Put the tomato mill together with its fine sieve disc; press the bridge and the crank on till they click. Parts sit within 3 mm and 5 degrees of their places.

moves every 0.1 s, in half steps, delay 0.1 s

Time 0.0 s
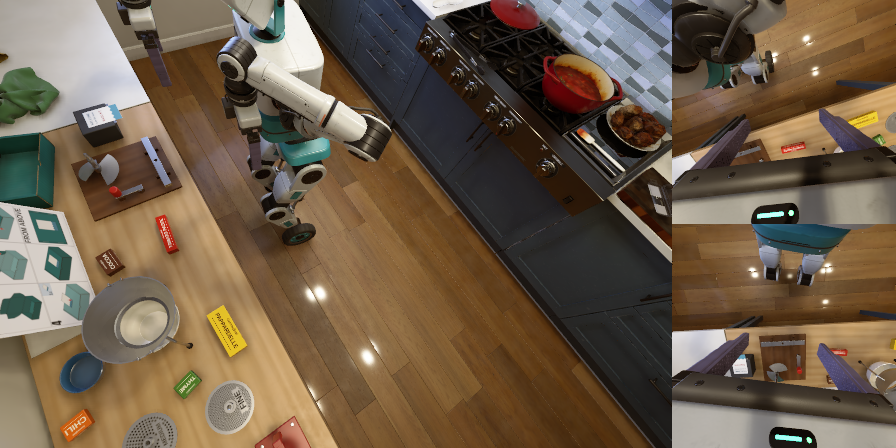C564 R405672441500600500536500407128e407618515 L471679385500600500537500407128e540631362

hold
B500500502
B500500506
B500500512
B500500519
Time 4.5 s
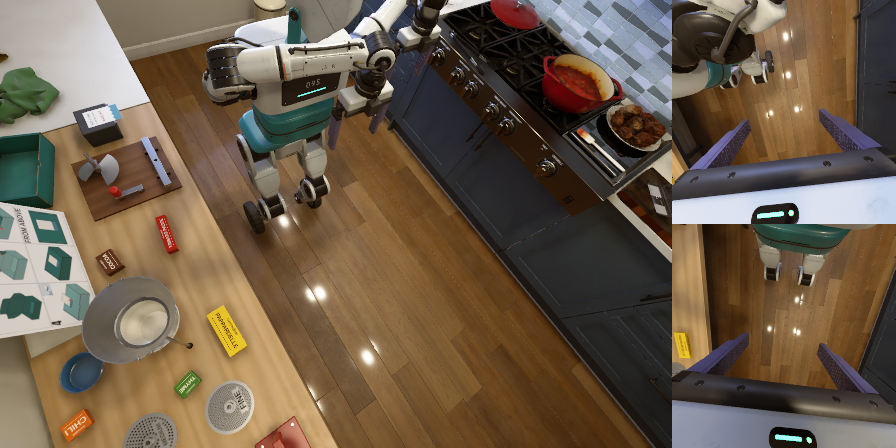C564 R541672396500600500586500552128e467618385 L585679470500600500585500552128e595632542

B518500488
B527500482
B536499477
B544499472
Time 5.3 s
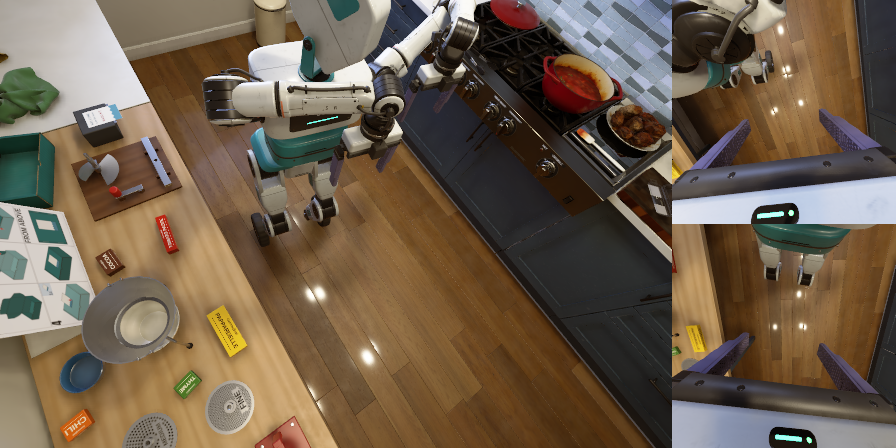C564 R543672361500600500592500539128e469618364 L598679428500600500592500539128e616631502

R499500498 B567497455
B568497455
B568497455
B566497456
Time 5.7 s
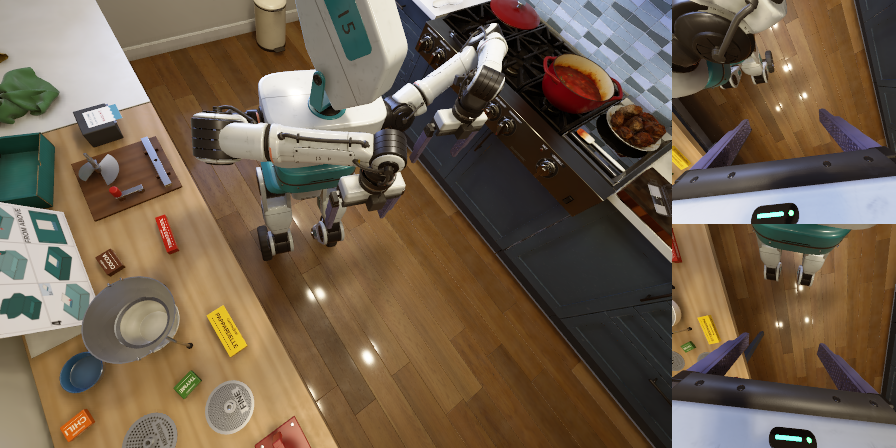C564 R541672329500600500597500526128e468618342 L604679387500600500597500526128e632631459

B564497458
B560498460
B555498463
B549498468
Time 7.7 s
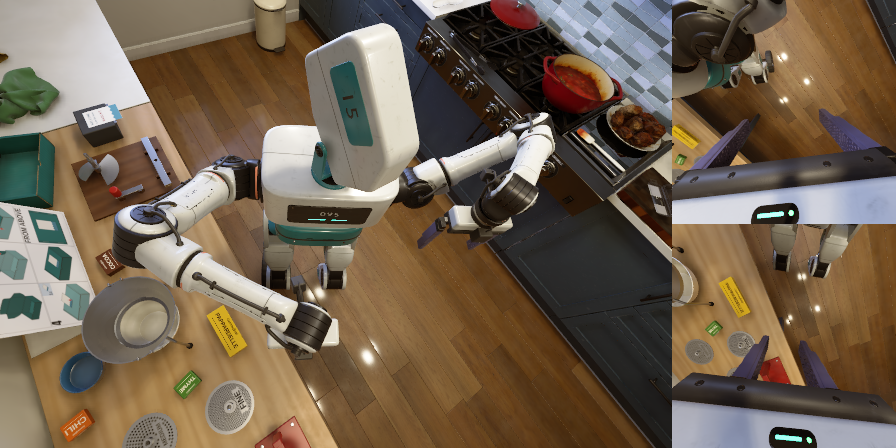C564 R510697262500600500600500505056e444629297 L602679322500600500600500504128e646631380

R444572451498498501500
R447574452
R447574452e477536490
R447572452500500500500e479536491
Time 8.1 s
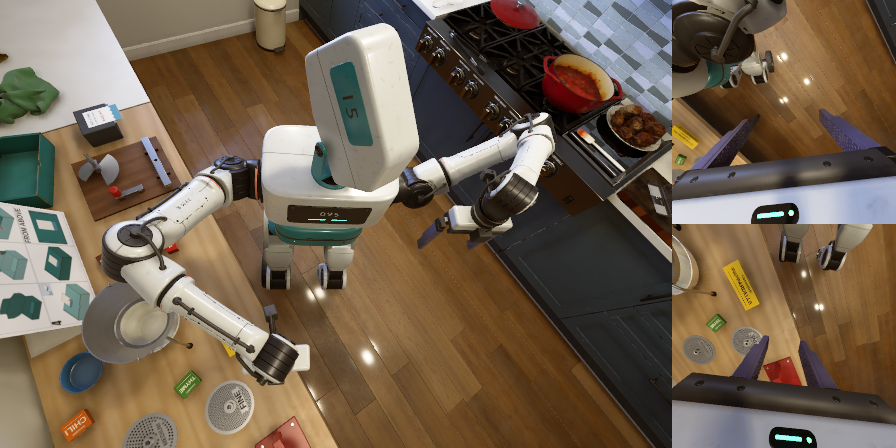C564 R498713251500600500600500506056e437638294 L602679322500600500600500504128e646632380

R445572453e480540488
R444572451498498501500e481540490
R446572450e487542488
R447574452e491542488
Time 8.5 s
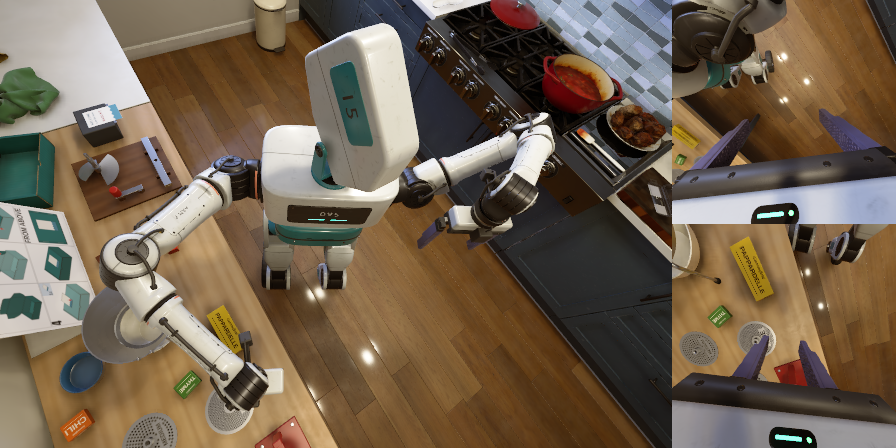C564 R486729240500600500600500507056e432647291 L602679322500600500600500504128e646631380

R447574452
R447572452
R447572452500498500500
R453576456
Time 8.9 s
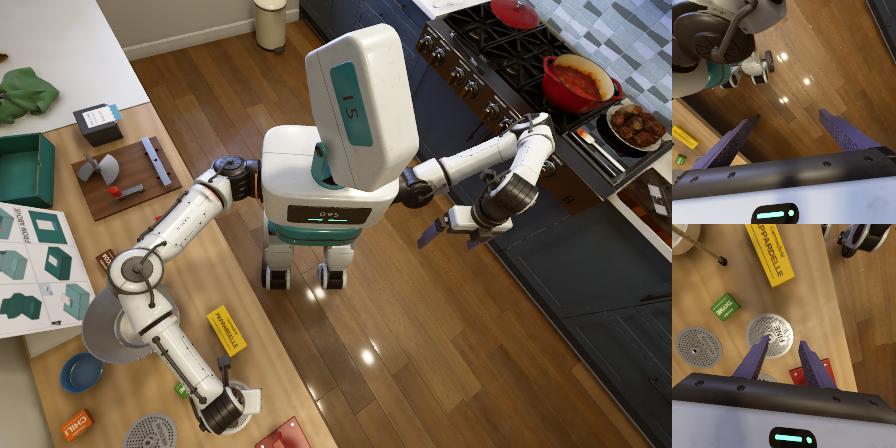C564 R474746230500600500600500507056e431657288 L602679322500600500600500504128e646632380

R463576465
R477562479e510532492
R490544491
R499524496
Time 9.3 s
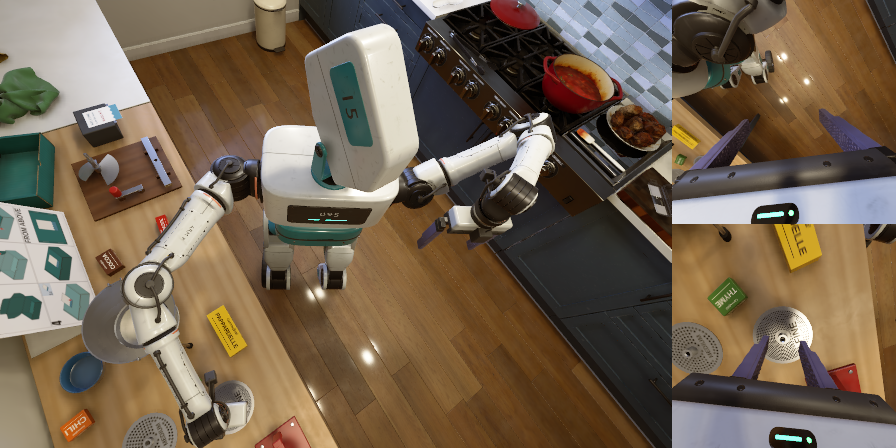C564 R467760223500600501600500508056e433668286 L602679322500600500600500504128e646632380

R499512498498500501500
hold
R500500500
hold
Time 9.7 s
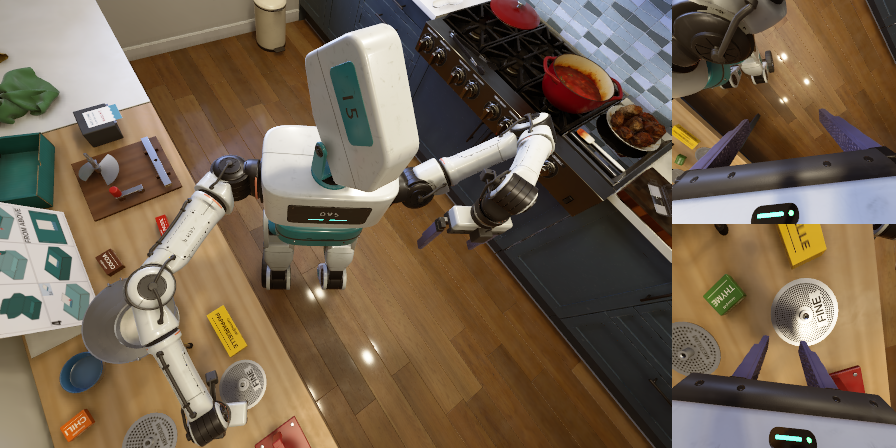C564 R467763223500600500600500508056e434669285 L602679322500600500600500504128e646631380

R500500500
hold
hold
R508500516
R519500533
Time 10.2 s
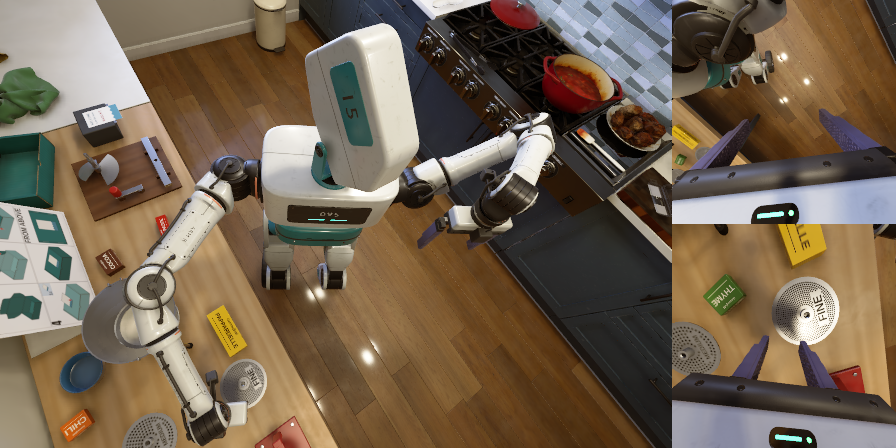C564 R467763223500600500600500508056e434669285 L602679322500600500600500504128e646631380

R527500547
R530500555
R526498546e488480509
R518500534
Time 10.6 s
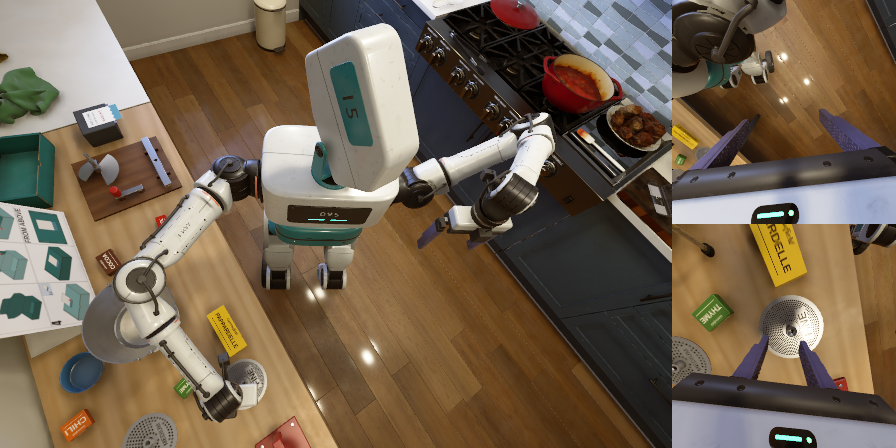C564 R473763234500600499600500508056e430666287 L602679322500600500600500504128e646631380

R510500520
R504500509
R503500503
hold
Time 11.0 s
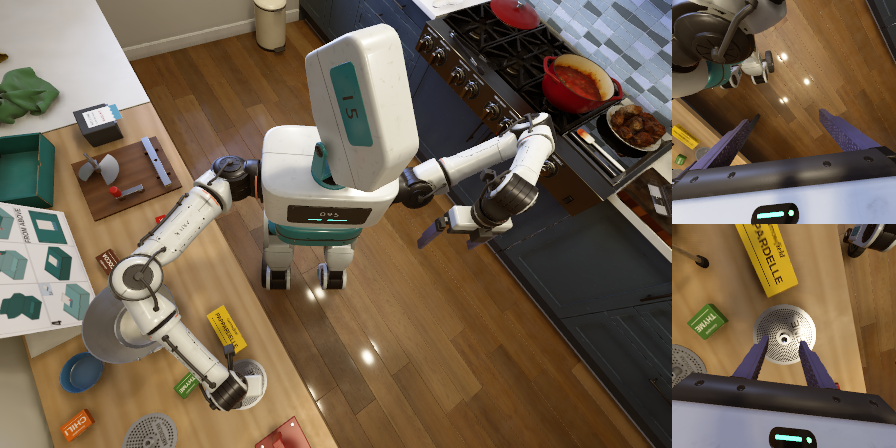C564 R475763238500600500600500508056e429664288 L602679322500600500600500504128e646632380

hold
hold
hold
R498518501
R499534503500498500500
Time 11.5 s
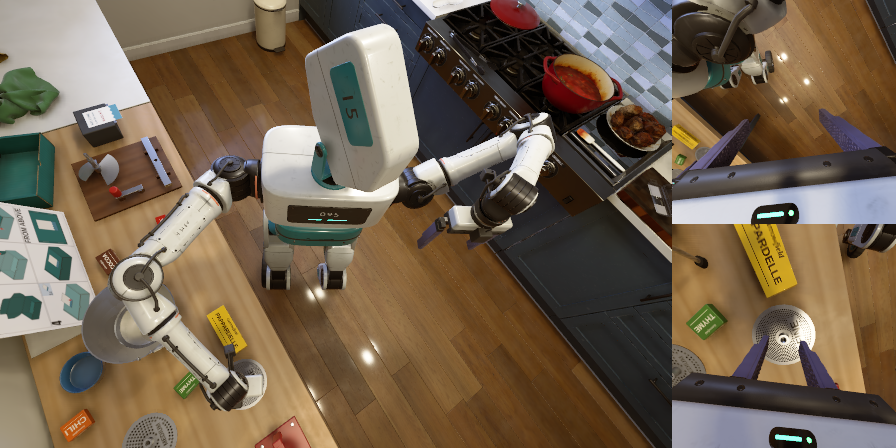C564 R475763238500600500600500508056e429664288 L602679322500600500600500504128e646632380

R499540503
R499534498
R500522500
hold
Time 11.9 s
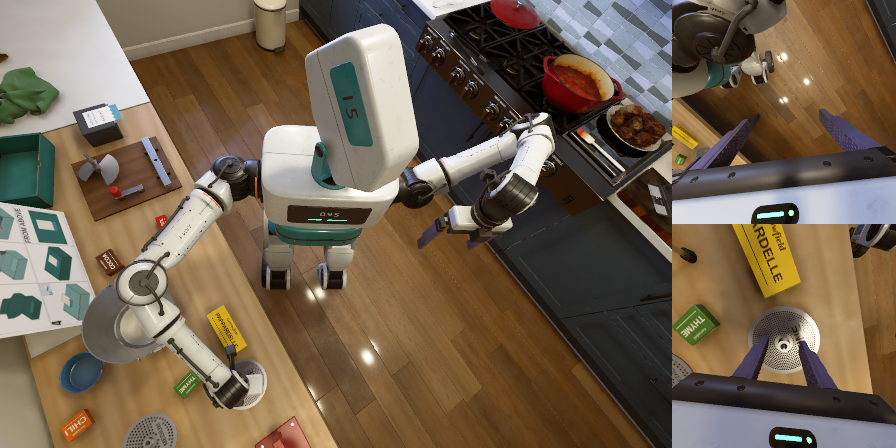C564 R475771238500600500600500509056e430669287 L602679322500600500600500504128e646632380

hold
R500498500500500500460
R500500500500500500460
R500500500500500500460
R500500500500500500460
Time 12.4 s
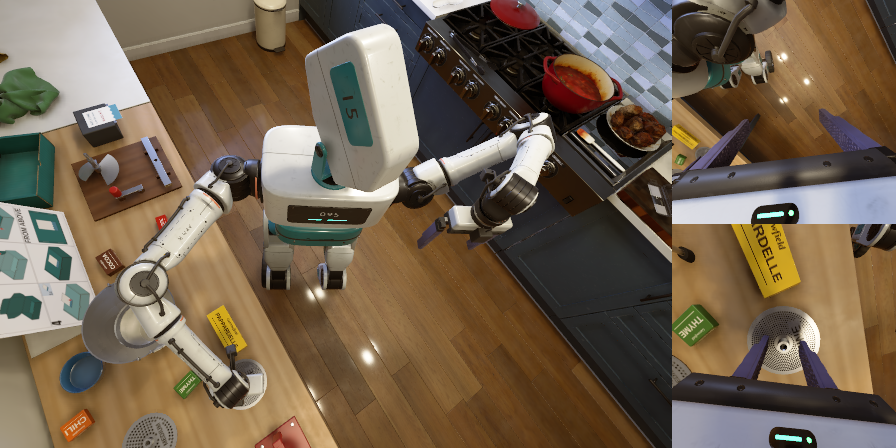C564 R475771238500600500600500509048e430669287 L602679322500600500600500504128e646632380

R500500500500500500474
hold
hold
hold
R498476501
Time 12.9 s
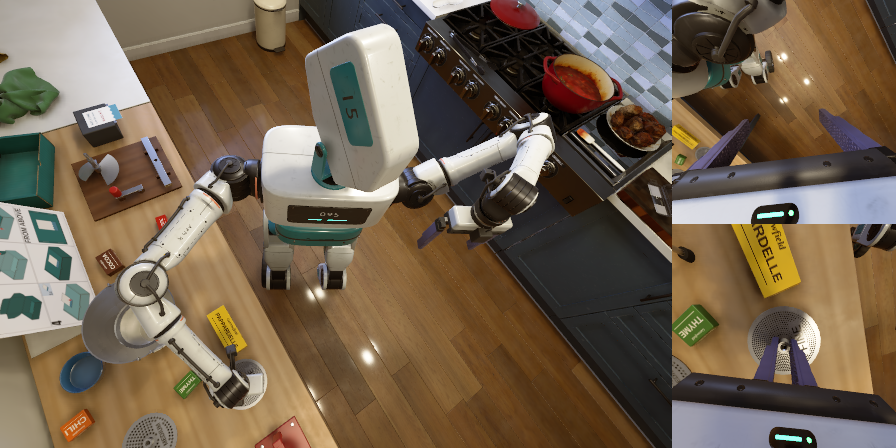C564 R475771238500600500600500509021e430669287 L602679322500600500600500504128e646632380

R494450502e485468512
R486422508e476452520
R474408516500498500500e466450528
R461404522e455452539
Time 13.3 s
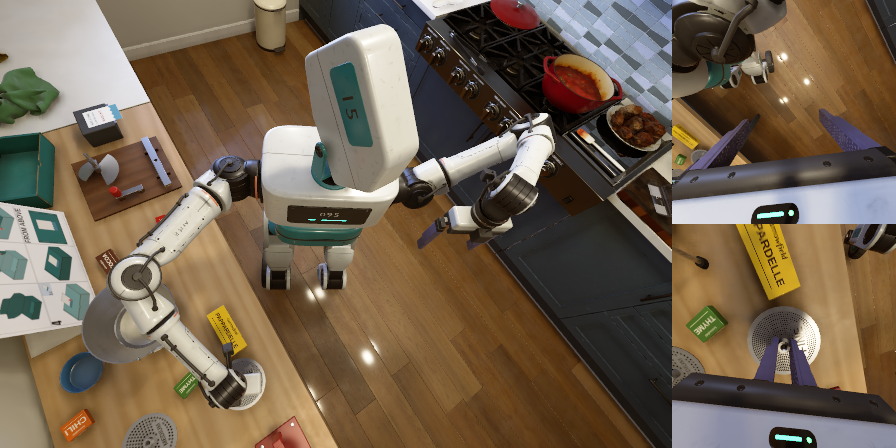C564 R473762239500600500600500509020e427663289 L602679322500600500600500504128e646631380

R453408527502498499500e451460545
R448410531e450464549
R446412532502498499500e452468553
R446412532e456472553
